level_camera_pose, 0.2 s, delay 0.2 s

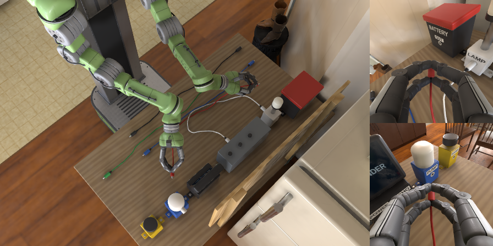R -71 1366 371, 0 58 -82, -100 4 3, 0, tips 18 -4 145, 18 4 145, -18 9 147, -18 -9 146. L 265 1360 737, 84 50 21, 9 26 -96, 0, tips 18 4 145, 18 -5 145, -18 -9 147, -18 9 147. Base. Camera 1469, -1 92 38, 100 2 0
R482842343500558418400504503000t500500500i500500500m500500500r500500500 L566840434584550521509526404000t500500500i500500500m500500500r500500500 B500500500

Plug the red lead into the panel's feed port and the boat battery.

R501842359519558421402506481000t500530479i500459466m500454463r500544465 L575839439588547506487536408000t500470479i500541466m500546463r500454462
